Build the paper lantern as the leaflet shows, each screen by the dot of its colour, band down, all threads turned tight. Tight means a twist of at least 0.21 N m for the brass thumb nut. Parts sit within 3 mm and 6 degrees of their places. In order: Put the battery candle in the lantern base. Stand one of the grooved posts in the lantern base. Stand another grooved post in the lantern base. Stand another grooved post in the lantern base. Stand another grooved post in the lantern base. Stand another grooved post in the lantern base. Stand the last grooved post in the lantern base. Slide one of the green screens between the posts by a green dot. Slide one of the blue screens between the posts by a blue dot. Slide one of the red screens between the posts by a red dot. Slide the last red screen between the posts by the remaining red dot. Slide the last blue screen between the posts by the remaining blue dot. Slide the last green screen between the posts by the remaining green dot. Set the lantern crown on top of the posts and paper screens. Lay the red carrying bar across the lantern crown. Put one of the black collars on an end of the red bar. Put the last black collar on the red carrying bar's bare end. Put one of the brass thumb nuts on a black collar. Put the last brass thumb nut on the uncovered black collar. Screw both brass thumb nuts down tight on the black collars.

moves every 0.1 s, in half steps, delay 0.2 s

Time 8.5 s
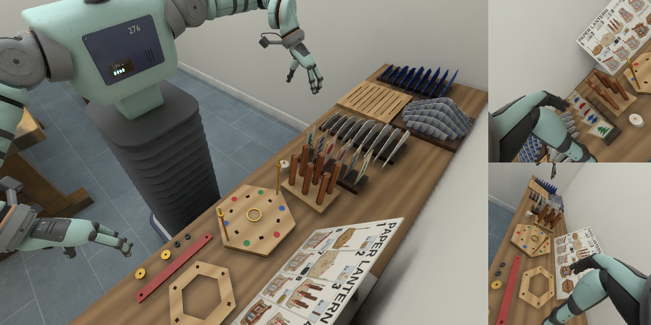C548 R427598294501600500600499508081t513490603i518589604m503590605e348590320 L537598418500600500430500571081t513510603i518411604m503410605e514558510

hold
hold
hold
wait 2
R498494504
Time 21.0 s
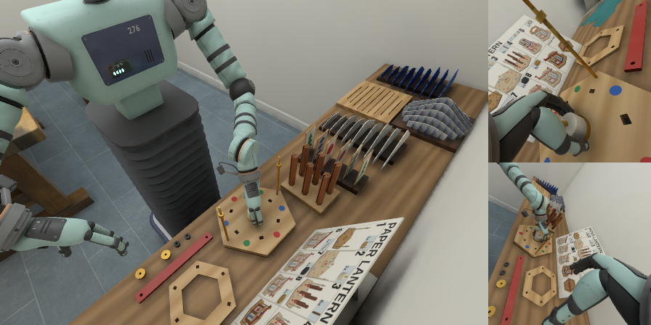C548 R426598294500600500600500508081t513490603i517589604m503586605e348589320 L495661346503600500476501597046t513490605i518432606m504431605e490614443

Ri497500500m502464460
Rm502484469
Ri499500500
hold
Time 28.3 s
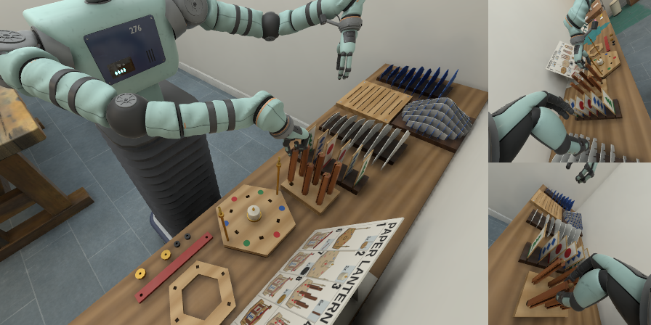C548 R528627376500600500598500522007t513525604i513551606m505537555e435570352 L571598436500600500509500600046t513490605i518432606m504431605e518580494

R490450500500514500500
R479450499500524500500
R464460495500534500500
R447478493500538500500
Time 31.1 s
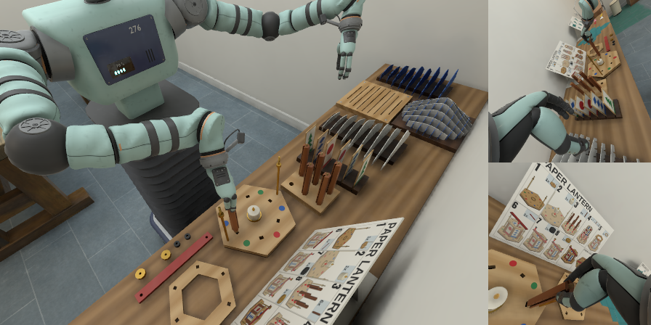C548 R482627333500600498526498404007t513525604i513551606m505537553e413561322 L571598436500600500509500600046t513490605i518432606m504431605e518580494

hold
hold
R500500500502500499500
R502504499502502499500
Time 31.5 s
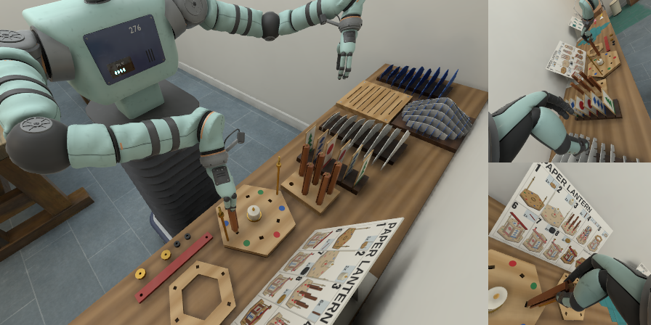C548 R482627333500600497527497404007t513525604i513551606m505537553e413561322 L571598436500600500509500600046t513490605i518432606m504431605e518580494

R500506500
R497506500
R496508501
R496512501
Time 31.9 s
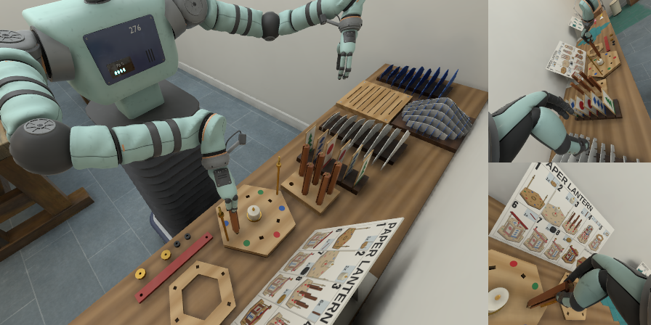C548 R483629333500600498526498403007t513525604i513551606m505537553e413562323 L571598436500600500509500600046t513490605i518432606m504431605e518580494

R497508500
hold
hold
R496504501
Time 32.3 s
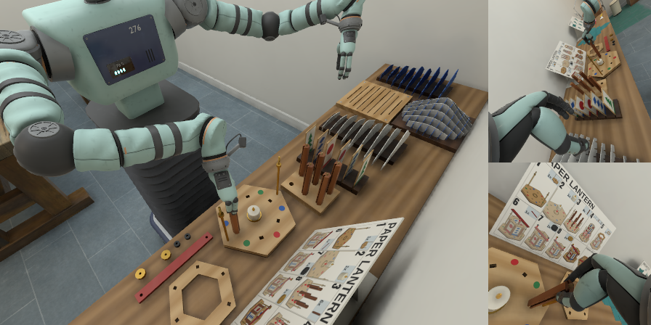C548 R482631333500600498526498403007t513525604i513551606m505537553e413563323 L571598436500600500509500600046t513490605i518432606m504431605e518580494

R496512501502500499500t501506499i501493498m500501499
R497508500t500502500i500498500m500501500
Rt500499500i500501500m500499500
Rt500499500i500501500m500499501
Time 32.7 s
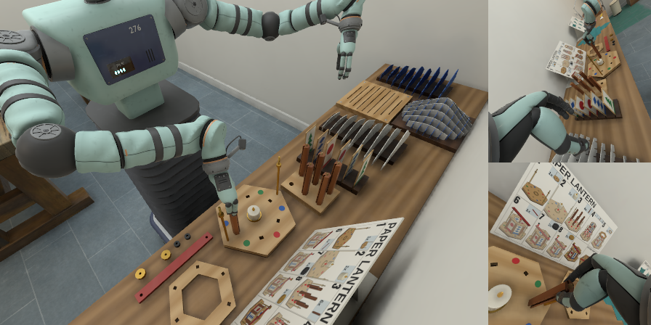C548 R482633333501600499526498403008t513524604i513551606m505538553e413565323 L571598436500600500509500600046t513490605i518432606m504431605e518580494

Rt500498500i500502500
Rt500498500i500502500
Rt500495500i500507500m500500501
Rt500496500i500506499m500500504
Rt500498500
Rm500500505
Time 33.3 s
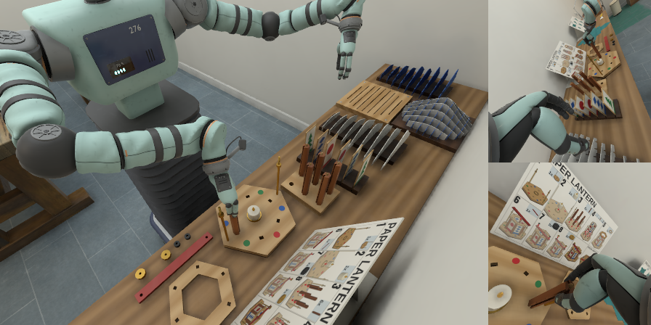C548 R482633333501600499526499403014t513520605i513557606m505537554e413565323 L571598436500600500509500600046t513490605i518432606m504431605e518580494

Rt500501500m500500505
hold
hold
Rm500500501 Li499499500m500501500
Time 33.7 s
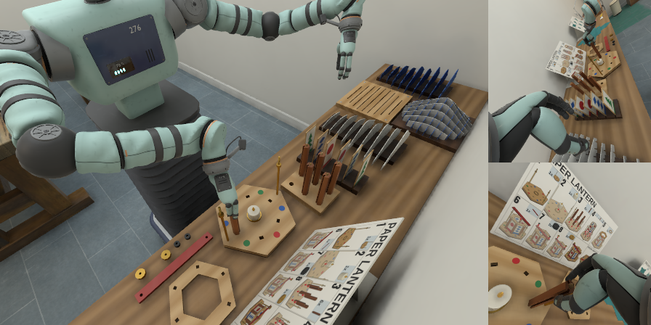C548 R482633333501600499526499403016t512519604i513559605m505536560e413565323 L571598436500600500509500600046t513490605i518432606m504431605e518580494

Lt500505501i499494501m500509498
Lt500512500i497486500m500525483
Lt500517499i496483498m501529467
Lt500516498i496486497m502521463
hold
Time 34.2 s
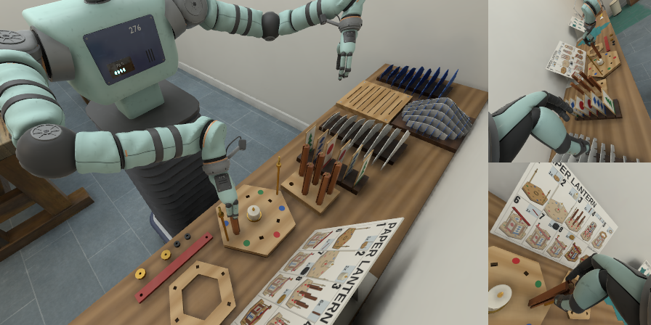C548 R482633333501600499526499403016t513520604i513560605m505536562e413565323 L571598436500600500509500600049t513495605i517425606m504442601e518580494

hold
Lm500500496
Lm500500498
hold
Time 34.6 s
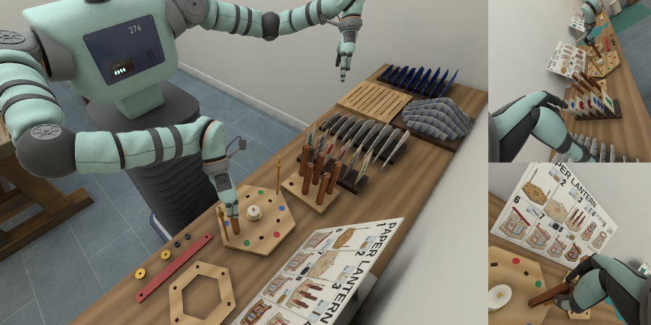C548 R482633333501600499526499403016t513520604i513560605m505536562e413565323 L571598436500600500509500600061t513511603i513411604m505463564e518580494

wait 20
R497474500 L485504474500492500500t500499500i500504501
R497450500500498500500 L470514445500482500500t500493502i500512502
R495440496500492500500 L459522425500474500500t500488501i500517501
R489444496500484500500 L455524413500470500500t500485501i500515501e490540475
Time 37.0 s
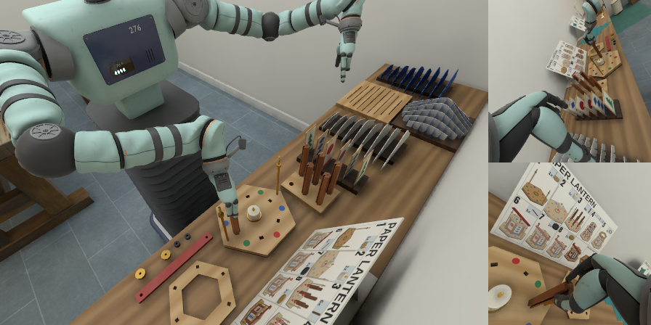C548 R482630333501600499526498403016t513520604i513560605m505536562e413562322 L569599432500600501505499600059t513510603i513413604m505463563e517582493

R481448489501474502500 L453524410500468500500t500488500i500512500e491540466
R470454481501468502500 L453526410499468498500t500490500i500512500e492538461
R458464472500466500500 L454526409499468498500t500488500i500510500e493534455
R450472468500464500500 L453526410497470500500t500489500i500505500e494530449
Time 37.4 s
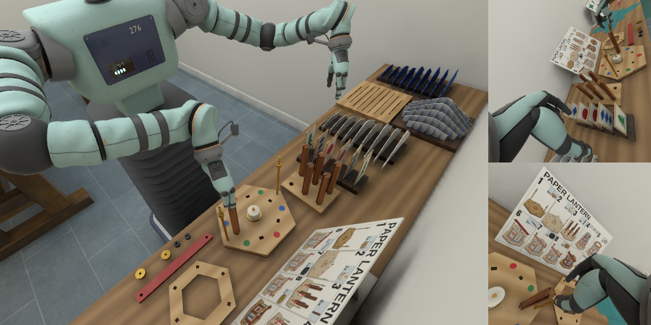C548 R480618331500600499540499408016t513520604i513560605m505536562e405555316 L560606413500600501482499598035t513495605i513432605m505463563e515590486

R445476465501464502500 L453526410497470500500t500495500i500501500e493530442
R442478461501464502500 L454526412500468500500i500506499m500500499e491528433
R442480461500464500500 L454526412500468500500t500499500i500501500e489526427
R442478461500464500500 L456526410499468498500i500501500e484524421
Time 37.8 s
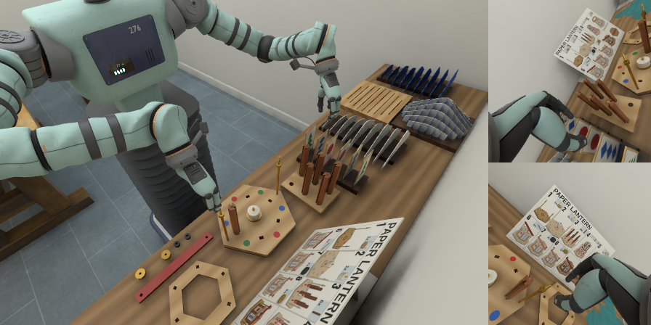C548 R469613324500600499563499423016t513520604i513560605m505536562e386552309 L550612393500600501459499591021t513485605i513439605m505463563e514597474

R442480461501464502500 L454528412499468498500t500493499i500504499e479524418
R442478461501464502500 L456528415499470498500t500497500i500499500m500500501
R443478463500466500500 L466532437500478500500
R443480463500464500500 L479534463500486500500
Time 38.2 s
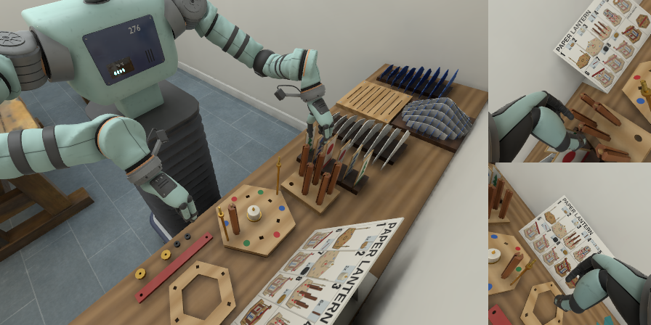C548 R458609316500600500580499440016t513520604i513560605m505536562e370549307 L542618376500600501441499580018t513483605i513442605m505463562e511601461

R445480465501464502500 L490522487
R445478465501464502500 L497506500
R445478465501464502500
R443478463500464500500
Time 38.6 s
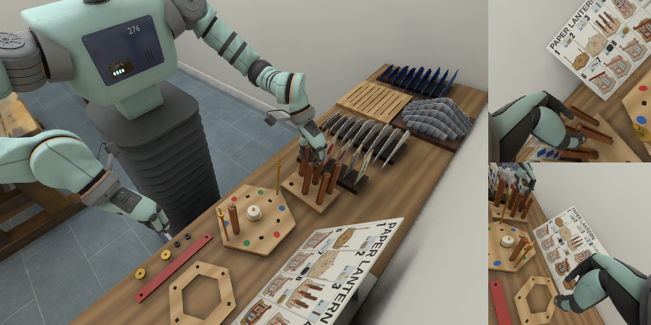C548 R446605308500600500593500464016t513520604i513560605m505536562e352544309 L537625365500600501432499573017t513481605i513440605m505463563e507603452

R445480462498464501500
R446480463498464501500
R454482470500468500500
R464484480500476500500
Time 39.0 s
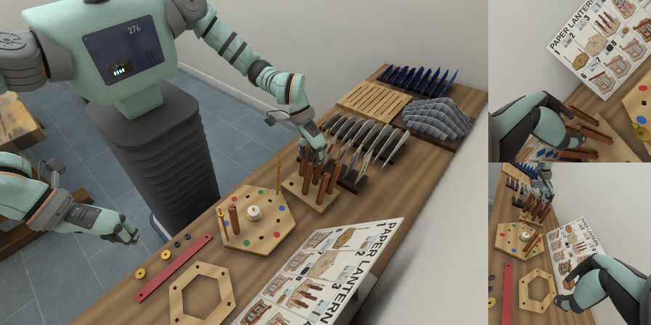C548 R432601298500600500600500493016t513520604i513560605m505536562e339539314 L537625366500600501432499573017t513481605i513440605m505463563e507603452

R480490490500486500500
hold
hold
hold
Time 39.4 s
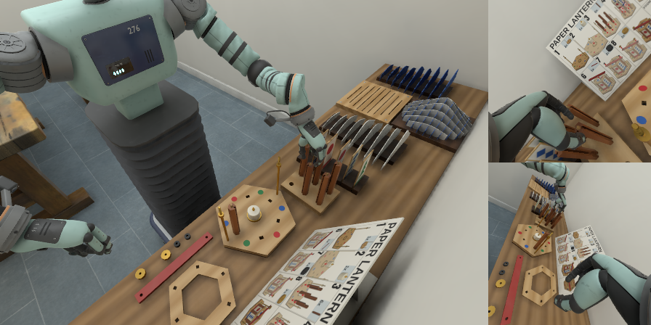C548 R426599293500600500600500507016t513520604i513560605m505536562e336539315 L537625366500600501432499573017t513481605i513440605m505463563e507603452

hold
R500496503
R501496504 L501498504
R504496505 L504498505
hold
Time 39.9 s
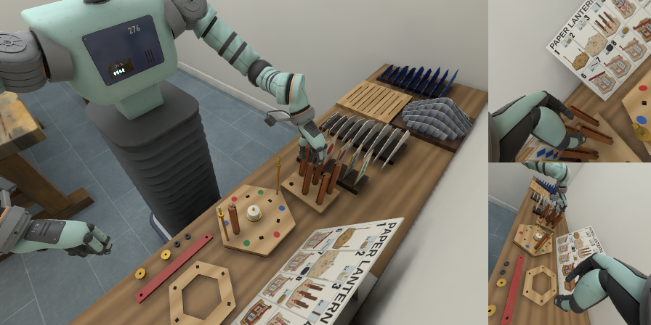C548 R426599294500600500600500508016t513520604i513560605m505536562e336539315 L537625366500600501432499573017t513481605i513440605m505463563e507603452

hold
hold
L500512503
L501528502497500500500
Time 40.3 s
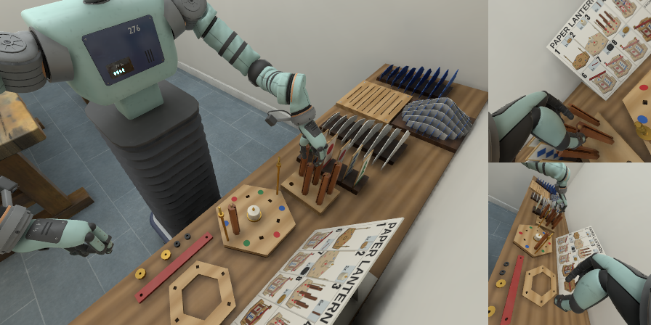C548 R427599294500600500600500508016t513520604i513560605m505536562e337539315 L538625366500600501432499573017t513481605i513440605m505463563e507603452

L501534502
L500530503
L498518501
L498504501
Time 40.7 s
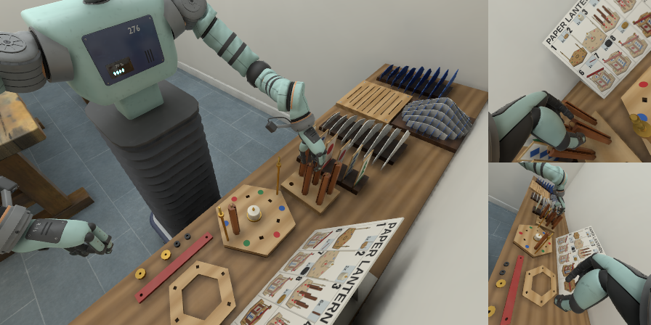C548 R427598294500600500600500508016t513520604i513560605m505536562e337539315 L538631366500600500432500573017t513481605i513440605m505463563e506605453

hold
Lt500496500i500502500
Lt500494500i500504500
Li500504500
Lt500495500i500504500
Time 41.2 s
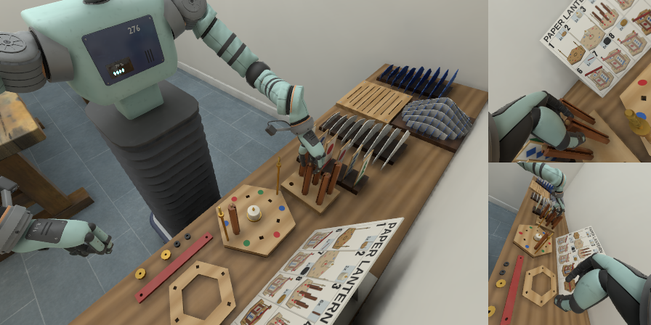C548 R426599294500600500600500508016t513520604i513560605m505536562e337539315 L538633366500600500432500573013t513478605i513442605m505463563e505606454

Lt500495500i500504500
Lt500495500i500504500
Lt500498499i500501499
Lt500495498i500505498m500500499
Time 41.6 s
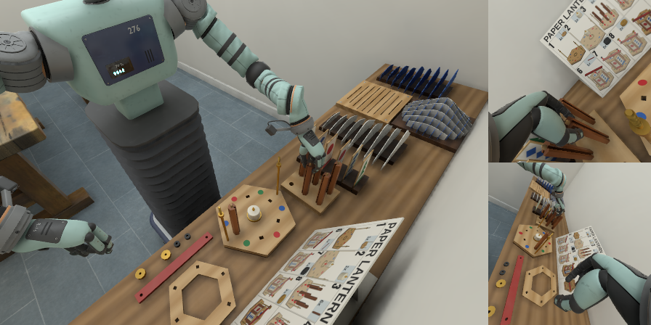C548 R427598294500600500600500508016t513520604i513560605m505536562e337539315 L538633366500600500432500573007t513474605i513445606m505463563e505606454

L500496503t500492497i501508497m500500497
L500490503i501508498
L500480503m500500497
L500470503m500500497
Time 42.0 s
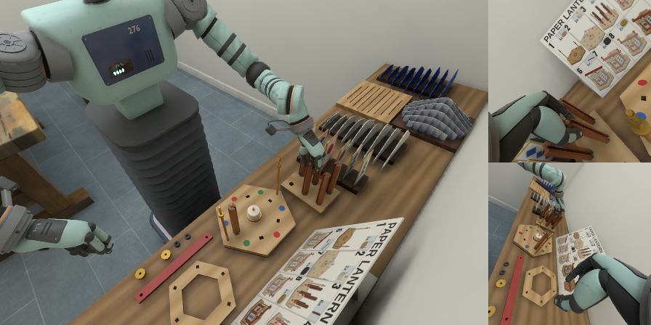C548 R427599294500600500600500508016t513520604i513560605m505536562e337539315 L538632366500600500432500573006t513473604i513446605m506463561e505605454

L500464503
L500474503m500500497
hold
hold
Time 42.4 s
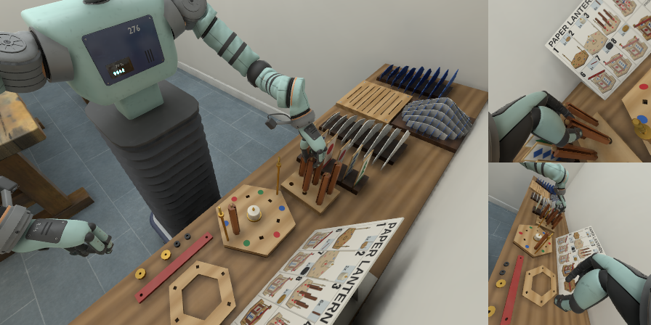C548 R427598294500600500600500508016t513520604i513560605m505536562e337539315 L538627366500600500432500573006t513473604i513446605m506463557e506604453

Lt501493498m500500498
L497496500
L486484488500504500500
L470474475500510500500m500500498
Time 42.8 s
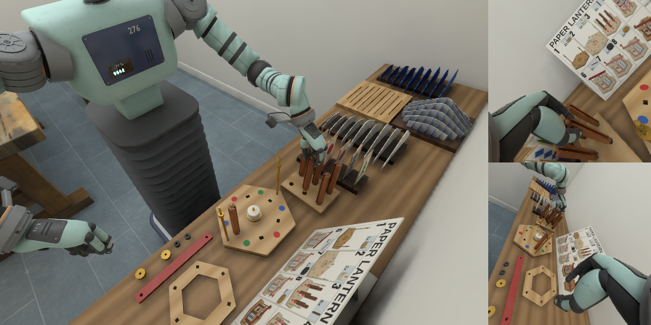C548 R427599294500600500600500508016t513520604i513560605m505536562e337539315 L538627365500600500432500573006t513473604i513446605m506463555e506604452

L450480455500518500500
L434488438499526498500
L428496430499528498500
L426496428499528498500
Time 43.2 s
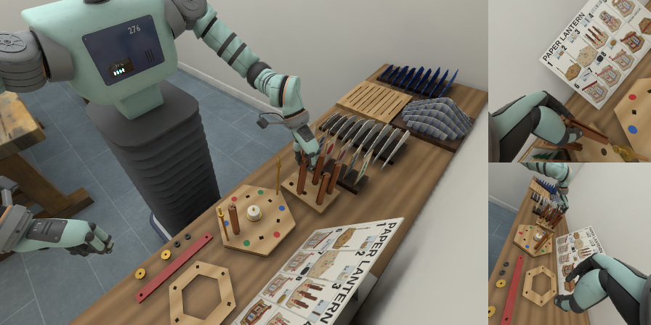C548 R427598294500600500600500508016t513520604i513560605m505536562e337539315 L528623356500600500442500581006t513473604i513446605m506463553e505603445

L425496429498528501500
L425496429498528501500
L426496431497528500500
L431498437497526500500
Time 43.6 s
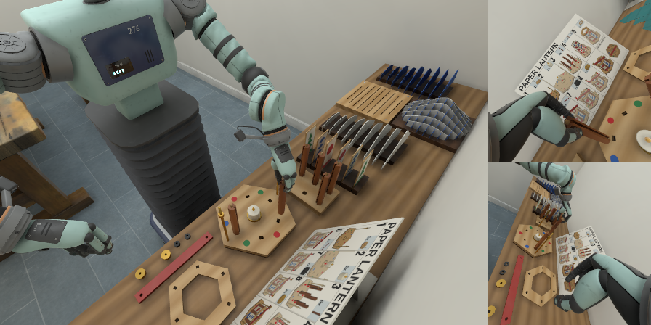C548 R426599294500600500600500508016t513520604i513560605m505536562e337539315 L511623339500600500460501592006t513473604i513446605m506463553e500600432

L451514457498518501500
L474526477500510500500
L489518493
L498504501497502500500
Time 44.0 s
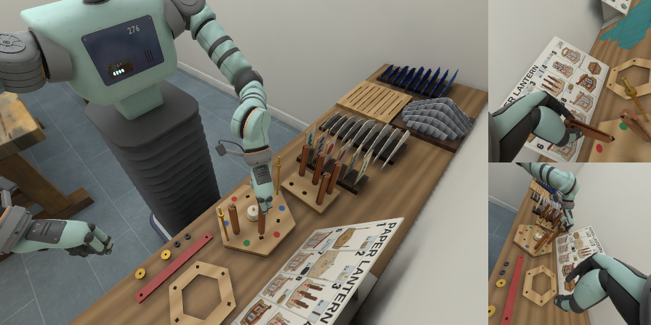C548 R426599294500600500600500508016t513520604i513560605m505536562e337539315 L501626329500600499473501596006t513473604i513446605m506463553e496598425

L501498504
hold
hold
L501500504
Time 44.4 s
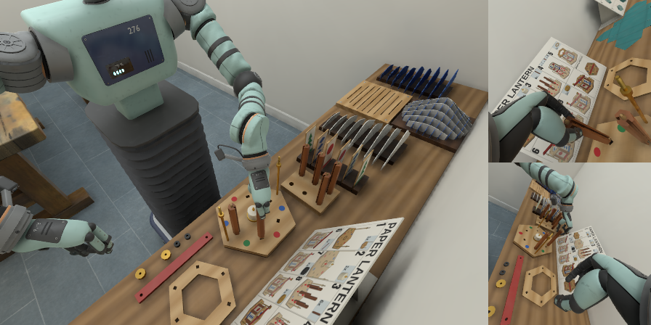C548 R427598294500600500600500508016t513520604i513560605m505536562e337539315 L500628328501600498475502597006t513473604i513446605m506463553e495599424

L501502507501500502500
L499504506
L501504504
L501508504
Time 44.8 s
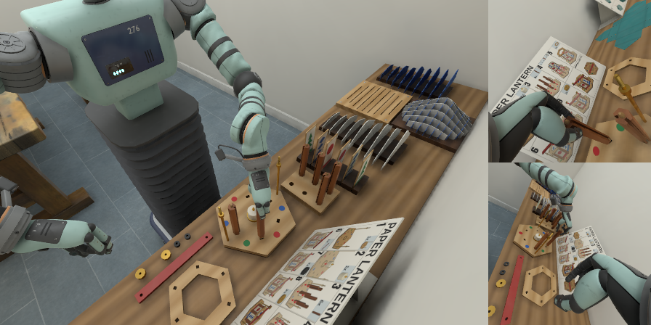C548 R426599294500600500600500508016t513520604i513560605m505536562e337539315 L500629329500600499475501597006t513473604i513446605m506463553e495599424

L500512503
L500508503
hold
hold
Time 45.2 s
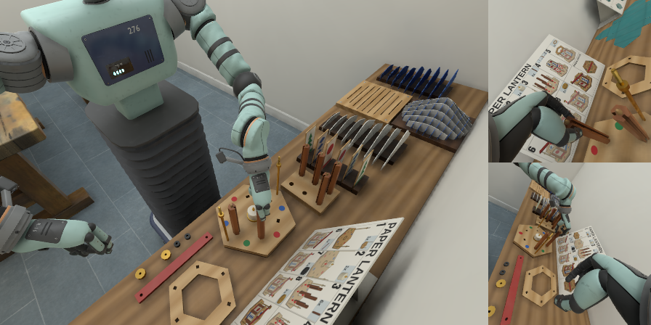C548 R426599294500600500600500508016t513520604i513560605m505536562e337539315 L500631329500600499475501597006t513473604i513446605m506463553e495600425

hold
L498506504e504496499
L497512502t500495499i501506499m500499500e507494499
L500508503t500498500i500502500m500499500
L500500503499502498500t500501500i500499500m500501500
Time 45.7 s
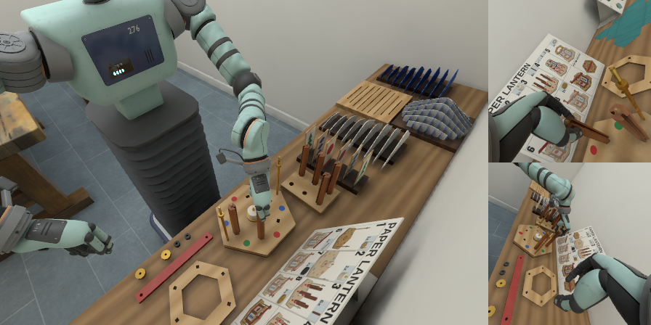C548 R426599294500600500600500508016t513520604i513560605m505536562e337539315 L500633329500600499475501597006t513473604i513446605m506463553e496599425

L500498503t500501500i500499500m500501500
L500498503500500500500t500502500i500498500
Lt500502500i500498500
Lt500503500i500497500
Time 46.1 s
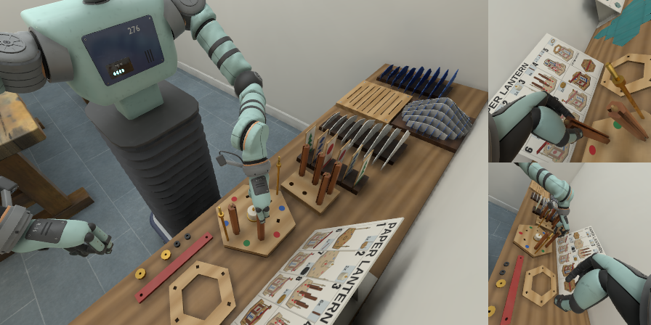C548 R426599294500600500600500508016t513520604i513560605m505536562e337539315 L500634329501600499475501597009t513475605i513444605m506463553e496599425

Lt500505500i500498500m500500503
Lm500500505
Lm500500507
hold
Lm500500504
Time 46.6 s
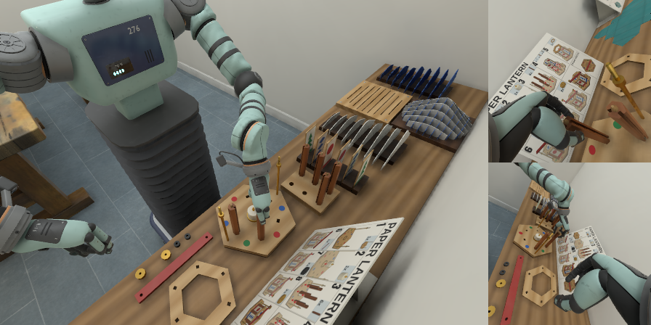C548 R426599294500600500600500508016t513520604i513560605m505536562e337539315 L500634329501600499475501597014t513479605i513441605m506464557e496599425

hold
hold
L500474503
L504452505m499500501
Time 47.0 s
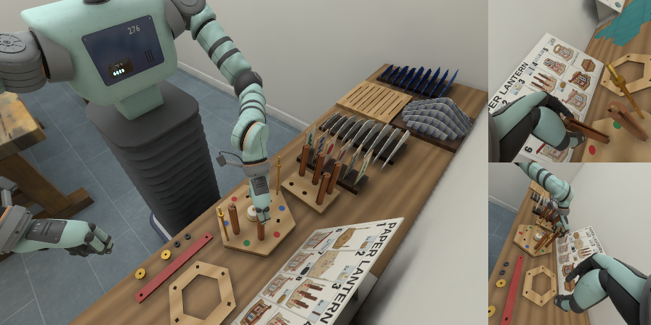C548 R426599294500600500600500508016t513520604i513560605m505536562e337539315 L500634329501600499475501597015t512480605i513441605m506464561e496599425

L522454516500494500500
L544466527500486500500t500502500i500499500
L568478541500478500500
L581486549501474502500t500501500
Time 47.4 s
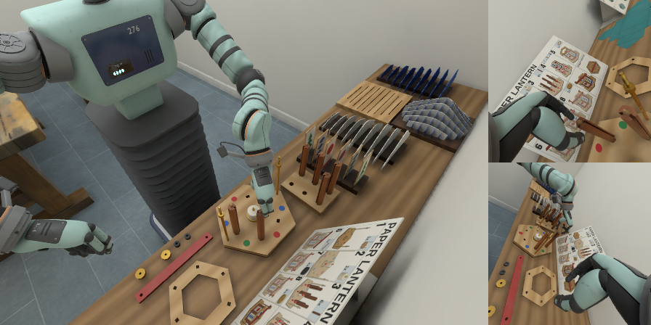C548 R426599294500600500600500508016t513520604i513560605m505536562e337539315 L505625331501600499470501595015t512480605i513441605m505464562e499597427

L586490552501472502500
L587490554500472500500
L587490554500472500500
L586490552502474499500
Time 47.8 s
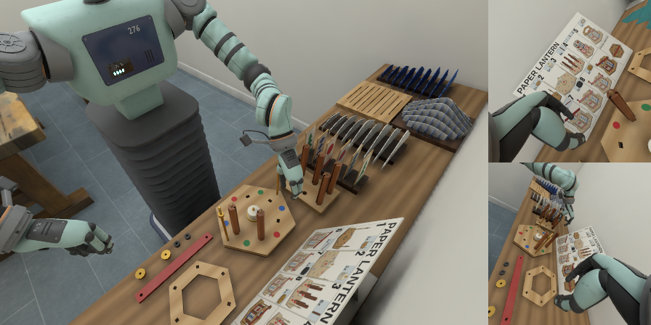C548 R427599294500600500600500508016t513520604i513560605m505536562e337539315 L523623342500600499451501587017t512481605i513440605m505464562e505597434

L586490552502474499500
L582494550500474500500
L562508538500480500500
L537518525502488499500
